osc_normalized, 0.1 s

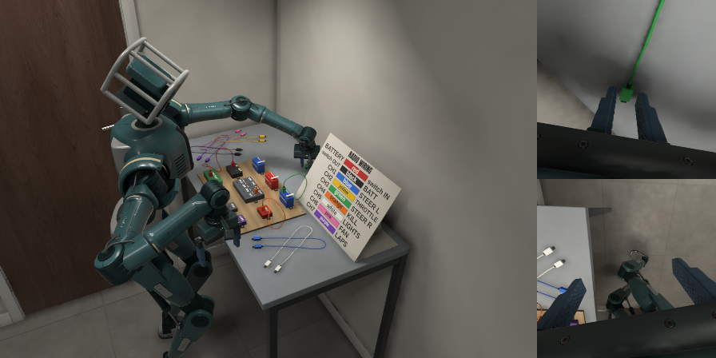R 260 -417 205, -1 1 -100, -81 -58 0, 110. L 634 297 24, 8 39 -92, -98 21 1, 25. Base. Camera 321 -1362 1109, 7 82 -57, 100 -9 -1

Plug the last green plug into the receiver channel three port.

[0.000, 0.000, 0.000, 0.000, 0.000, 0.000, -1.00, 0.000, 0.001, -0.013, 0.000, 0.000, 0.000, 0.55, 0.000, 0.000, 0.000]
